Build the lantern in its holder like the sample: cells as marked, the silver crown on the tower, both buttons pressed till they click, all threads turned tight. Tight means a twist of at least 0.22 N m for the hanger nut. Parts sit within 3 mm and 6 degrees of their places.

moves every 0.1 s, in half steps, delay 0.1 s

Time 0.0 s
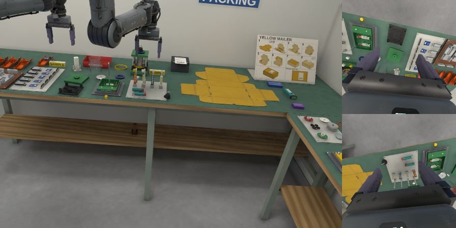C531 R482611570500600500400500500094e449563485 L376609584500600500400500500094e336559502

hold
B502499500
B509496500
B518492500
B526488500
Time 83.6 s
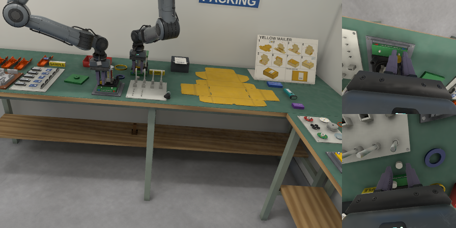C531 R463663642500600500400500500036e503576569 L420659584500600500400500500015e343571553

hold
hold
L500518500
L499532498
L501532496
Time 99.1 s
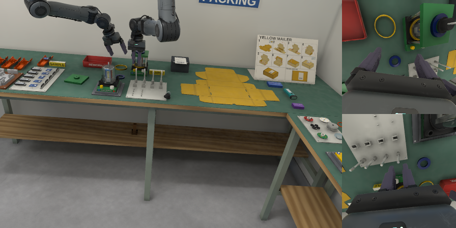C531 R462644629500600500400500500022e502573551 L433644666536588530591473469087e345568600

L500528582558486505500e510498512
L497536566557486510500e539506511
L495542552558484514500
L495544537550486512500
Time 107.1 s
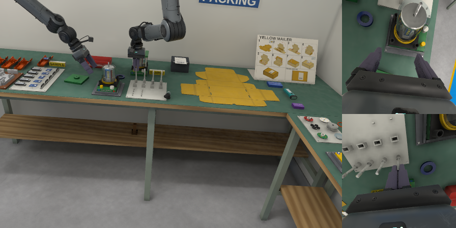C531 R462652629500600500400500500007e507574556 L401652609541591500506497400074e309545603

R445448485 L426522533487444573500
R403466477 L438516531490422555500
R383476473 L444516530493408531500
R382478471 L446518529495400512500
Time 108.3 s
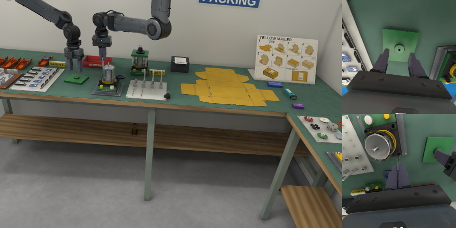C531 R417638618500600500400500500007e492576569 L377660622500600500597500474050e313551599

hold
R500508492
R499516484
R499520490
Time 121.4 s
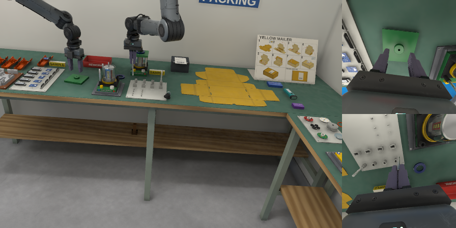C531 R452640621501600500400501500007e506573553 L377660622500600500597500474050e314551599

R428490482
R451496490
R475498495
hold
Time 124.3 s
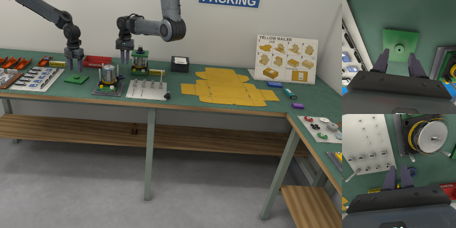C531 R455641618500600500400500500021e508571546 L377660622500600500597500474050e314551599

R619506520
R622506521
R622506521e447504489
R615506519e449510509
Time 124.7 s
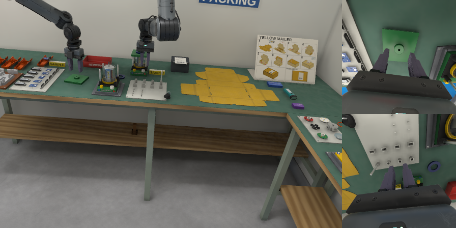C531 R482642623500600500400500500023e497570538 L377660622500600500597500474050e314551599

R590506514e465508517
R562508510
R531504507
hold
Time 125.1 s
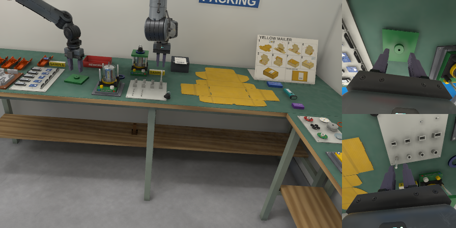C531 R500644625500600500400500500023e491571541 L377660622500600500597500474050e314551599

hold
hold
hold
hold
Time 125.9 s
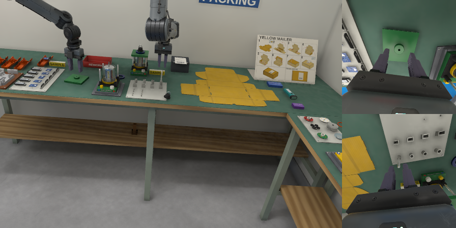C531 R500648625500600500400500500023e498571542 L377660622500600500597500474050e314551599

R500542500
R498524501
R499506498501500502478
hold
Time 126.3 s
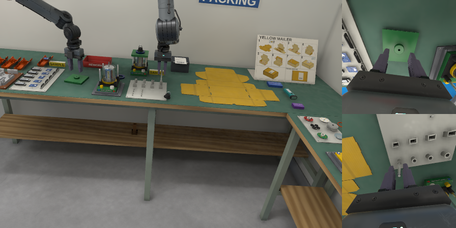C531 R500655625500600500400500500023e502571543 L377660622500600500597500474050e314551599

R500500500500500500500
hold
hold
hold
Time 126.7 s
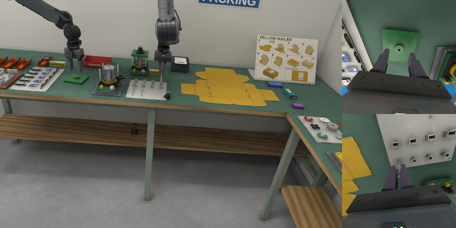C531 R500655625500600500400500500007e502571543 L377660622500600500597500474050e314551599

R500494500
R498468501
R490444495
R455454476
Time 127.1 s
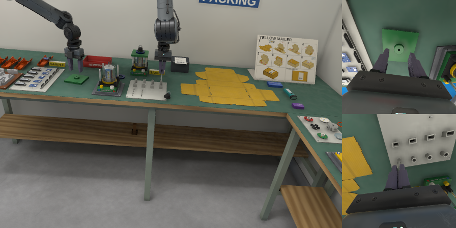C531 R500650625500600500400500500007e497571541 L377660622500600500597500474050e314551599

R416474459
R399484449
R398486447
R396486448
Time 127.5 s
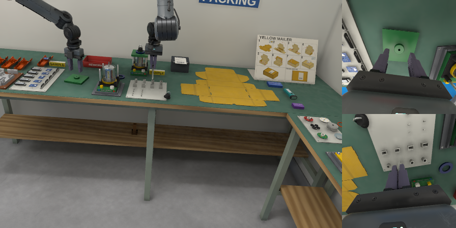C531 R481644616500600500400500500007e507566534 L377660622500600500597500474050e314551599

R394484449
R394484449
R397486450
R399486449
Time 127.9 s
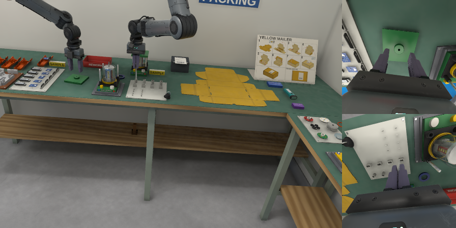C531 R458641604500600500400500500007e522566545 L377660622500600500597500474050e314551599

R404488452
R424492463
R447496476
R473500487
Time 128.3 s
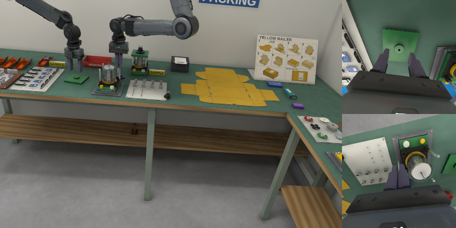C531 R440638595500600500400500500007e520570558 L377660622500600500597500474050e314551599

hold
hold
hold
hold
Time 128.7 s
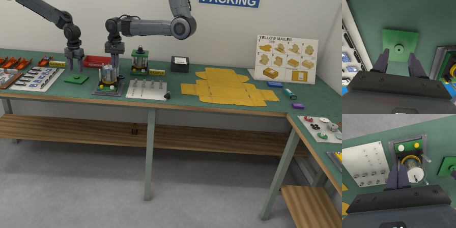C531 R438639594500600500400500500007e520570558 L377660622500600500597500474050e314551599

hold
R498508492
R498516486
R501520489
R501518496
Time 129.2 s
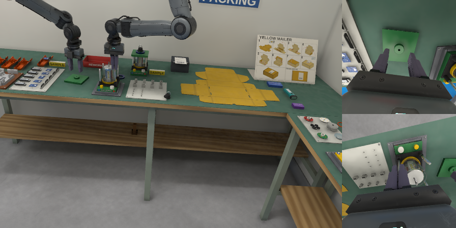C531 R437641592500600500400500500007e521570559 L377660622500600500597500474050e314551599

R499510498
hold
hold
hold
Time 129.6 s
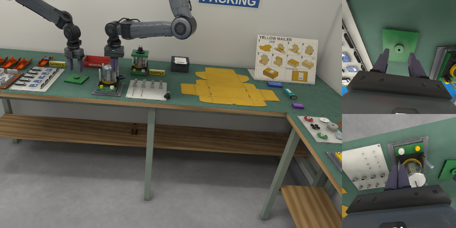C531 R437643592500600500400500500007e520570559 L377660622500600500597500474050e314551599

hold
hold
hold
R500518500 L500524500
R500532500 L499548498
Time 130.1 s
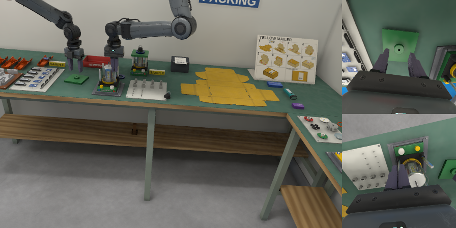C531 R437643592500600500400500500007e520570560 L377660622500600500597500474050e314552599

R500522500 L501552498
L502542499
L500524500
R500500500500500500510 L499506498500500500460
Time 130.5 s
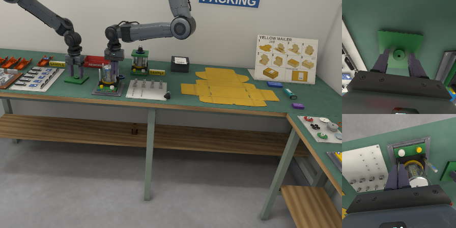C531 R438647592500600500400500500007e520570560 L377671622500600500597500474050e318555599

R500500500500500500509 L498500501500500500460
L498500501500500500460
hold
L500498500500500500464
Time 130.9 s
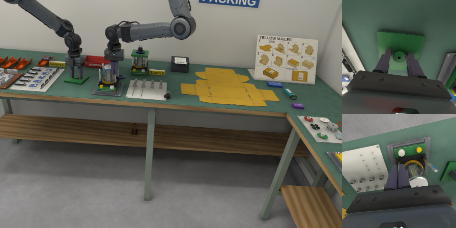C531 R438647592500600500400500500016e520570560 L377671622500600500597500474032e318555599

hold
R500496500 L502496499501500502500
R500468500 L507472496505498511500
R506446500500494500500 L516446491511496522500
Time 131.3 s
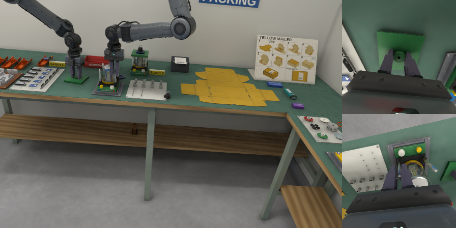C531 R438646592500600500400500500016e520570560 L377670622498600500597502474031e318555599

R539464497501470502500 L532430480518492532500
R575496494502444506530 L548420473522490539500
R592514493502438508500e564458455 L560420471519490528500
R589522492502440508500e562458477 L558426472511492509500
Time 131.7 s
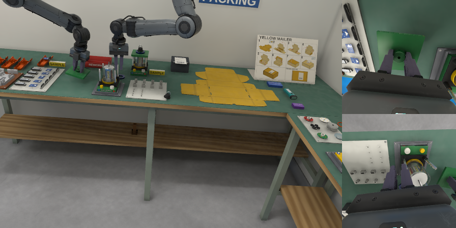C531 R448640591497600500404497471016e531564551 L385654617475596513595527482031e329565590

R582526494502440508500 L551428470501490498500e563546349
R590528493504438507500 L560426465490490480500e558524334
R599530495506434506500 L566428461483490465500e577506334
R603532496506430506500 L552442472483492465500e593496359
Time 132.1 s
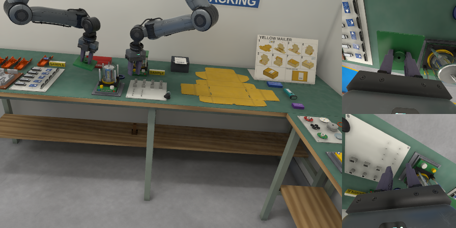C531 R468646589491600500429493430046e549552557 L398637610483598509598518489031e344571554

R606532493509428508500 L535464479486494473500e595488394
R606532493511428509500 L517484488493496485500e559492446
R607532495511428509500 Le519498486
R601530494511430509500 L496498501500500500500
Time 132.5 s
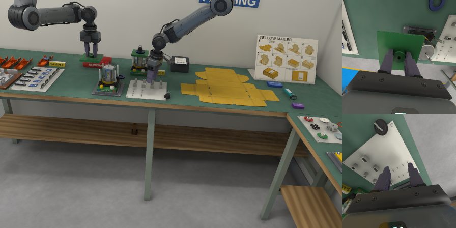C531 R492653588485599500477497403046e563536564 L405630606500600500600500492031e357570540

R594528494513434509500
R574524494510448505500 L501500498
R545520497507466504500
R520512498503484503500
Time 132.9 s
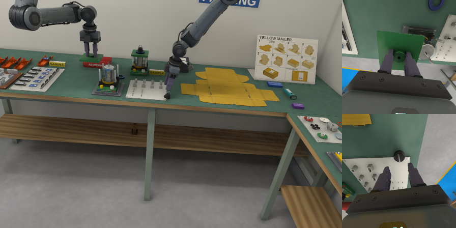C531 R511659587479598500521505402046e566530566 L405630606500600500600500492031e358570539

R506502498500496500500
hold
R498500501
hold
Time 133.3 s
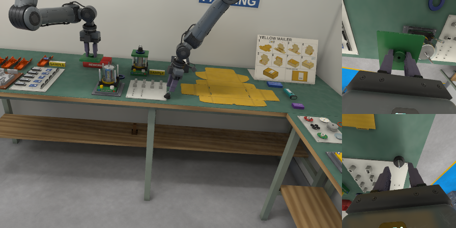C531 R512660587479598500526506403046e567529566 L404630606500600500600500492031e358570539

hold
hold
R498500499
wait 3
L530500497
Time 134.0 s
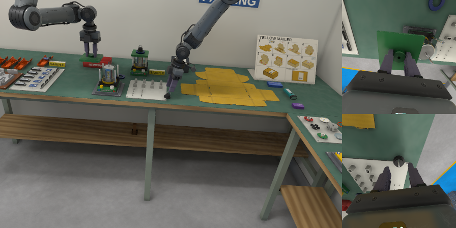C531 R512660586479598500525505403046e566530566 L404630606500600500600500492031e358570539

L565500495
R502500501 L584500493
L586500493
L569502494
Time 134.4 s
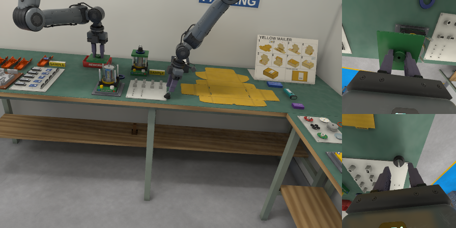C531 R512660586479598500525505403046e566530566 L419630605500600500600500492031e361573549

L547504496
L522510497
L506516498
L498518501
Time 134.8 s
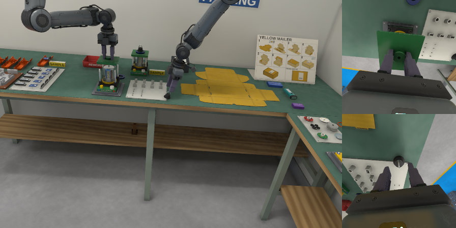C531 R512660586479598500525505403046e566530566 L427632604500600500600500492031e362575555

L500518500
L500510500
hold
hold
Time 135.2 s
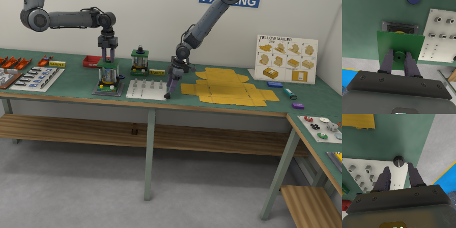C531 R512660586479598500525506403046e566530566 L427635604500600500600500492031e359575558

hold
L500512500
L500522500
L499516502
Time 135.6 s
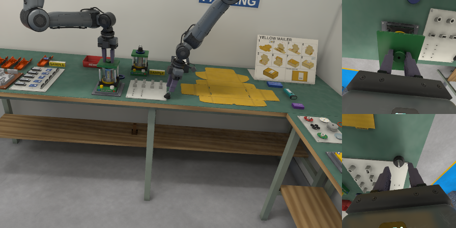C531 R512660586479598500525505403046e566530566 L427637604500600500600500492031e357575561

hold
hold
hold
hold
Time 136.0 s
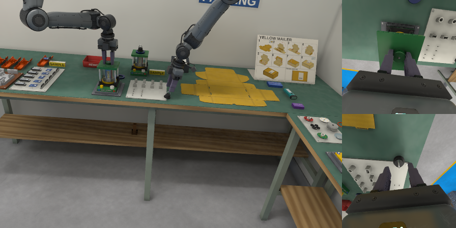C531 R512660586479598500525505403046e566530566 L427638604500600500600500492031e357575562

hold
hold
hold
hold
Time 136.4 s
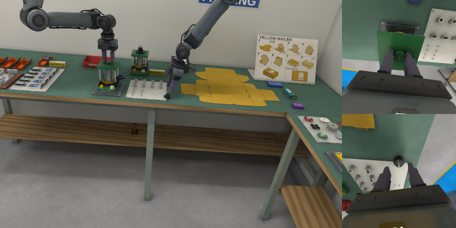C531 R512660586479598500525505403046e566530566 L427638604500600500600500492031e357575562

hold
hold
L499502498
L499510498
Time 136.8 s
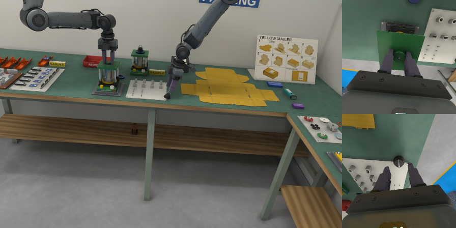C531 R512660586479598500525505403046e566530566 L427638604500600500600500492031e357575562

L499520498500500500515
hold
L499520498
hold
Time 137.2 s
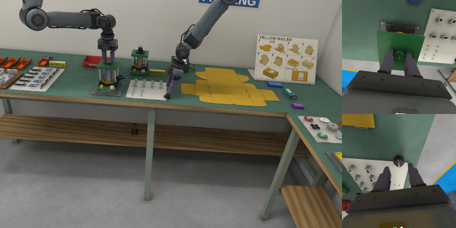C531 R512660586479598500525506403046e566530566 L427638604500600500600500492031e356575562

hold
hold
L498496501
L501472502500496500500
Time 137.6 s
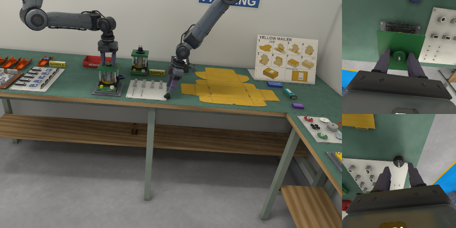C531 R512660586479598500525506403046e567530566 L427641604500600500600500492046e355576565

L505452509500484500528
L511466534500458500500
L513488571500430500500
L519500597500414500500
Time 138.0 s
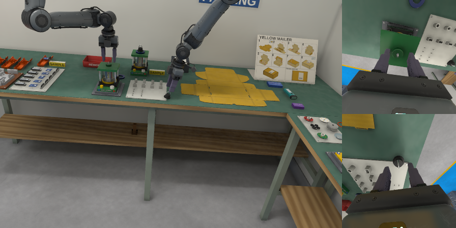C531 R512660586479598500525505403046e566530566 L429634609500600500599500515046e364576559

L523508602500408500500
L522516600501404502500
L522526598501404502500
L519548584502404499500
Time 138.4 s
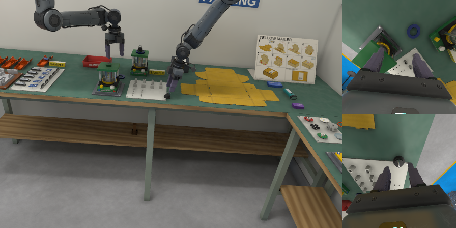C531 R512660586479598500525506403046e566530566 L433637632500600499564501577074e372576574

L513572563502408499500
L505586536502428499500
L505588515502450499500
L501574502502474499500
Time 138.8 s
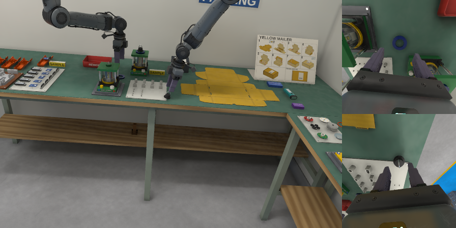C531 R512660586479598500525506403046e566530566 L436653644500600499507501600074e374575585

L499554498
L498530499
L500510500
hold
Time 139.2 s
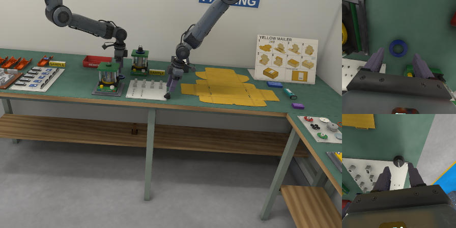C531 R512660586479598500525505403046e566530566 L436663644500600500500500600074e374575587

hold
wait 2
L499508498500486500500
L501518498500472500500
L503530497500466500500
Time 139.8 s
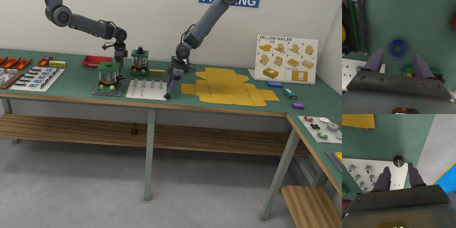C531 R512660586479598500525505403046e566530566 L436664644500600500493500600074e375575587

L504536499500468500500
L502538499500480500500
L500536500
L499522498
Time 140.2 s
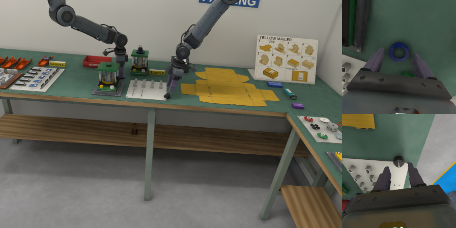C531 R512660586479598500525505403046e566530566 L437672643500600500474500597074e380574589

L500506500500500500460
L498500501500500500460
L500500500500500500460
L500500500
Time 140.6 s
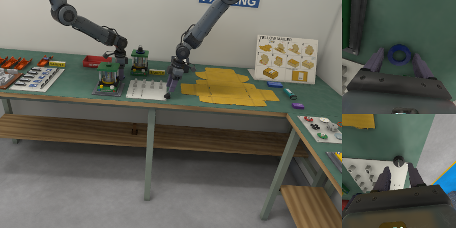C531 R512660586479598500525505403046e566530566 L436674643500600500474500597070e380574589

L500500500500500500460
L500500500500500500490
L500494500500500500490
L500470500500500500490
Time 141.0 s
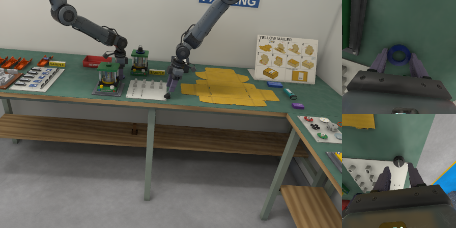C531 R512660586479598500525505403046e566530566 L437674643500600500474500597057e380574589

L500440500
L500414500500498500500
L499396498500496500500
L498392486500492500500
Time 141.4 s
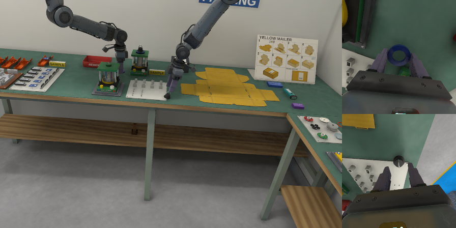C531 R512660586479598500525505403046e566530566 L437659643500600500473500596057e374576582

L493398471498488501500
L487414443498486501500
L482432422500484500500
L478454402499484502500
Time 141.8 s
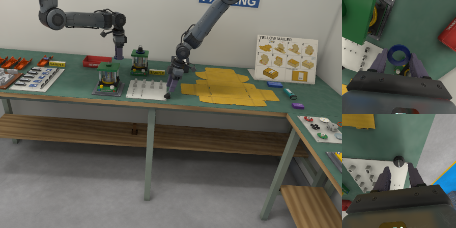C531 R512660587479598500525506403046e566530566 L434637634501600500464500593057e367577570

L477468396499486502500
L476476394500486500500
L478484400498486501500
L484504427498490501500
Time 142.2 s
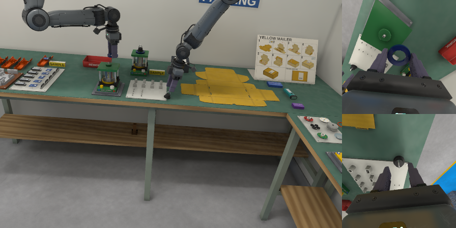C531 R512660586479598500525505403046e566530566 L429630612500600501453500589057e351575562

L493522462500494500500
L497518484
hold
hold
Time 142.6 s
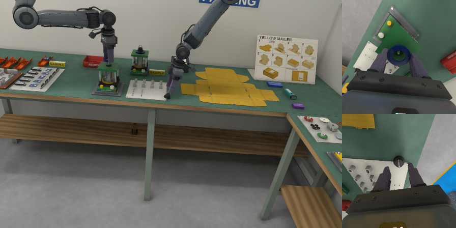C531 R512660586479598500525505403046e566530566 L427633604500600500450500587057e348574561

L501500502
R498504501 L501504502
R494524500 L500516500
R489546499501500502500 L500528500
